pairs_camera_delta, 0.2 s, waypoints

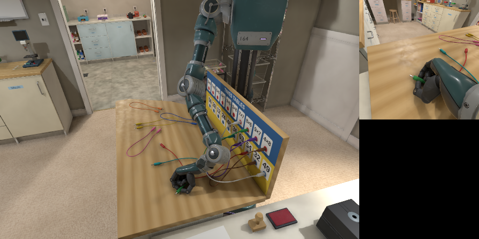R 0 287 828, -25 96 12, -83 -28 48, 2, tips 18 33 106, 19 58 108, 6 43 74, -10 40 66, -21 39 60. Base. Camera 689, -4 -84 -55

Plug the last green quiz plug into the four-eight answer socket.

position x=+1 y=+3 z=+3 rotation rx=+0.1 ry=+0.1 rz=-0.2 grip=-2 thumb thumb_x=+0 thumb_y=+9 thumb_z=-4 index index_x=+1 index_y=-8 index_z=-4 middle middle_x=+0 middle_y=+0 middle_z=-3 ring ring_x=+0 ring_y=+0 ring_z=-3 little little_x=+1 little_y=+0 little_z=-3 | base forward=+0 left=+0 turn_left=+0.0
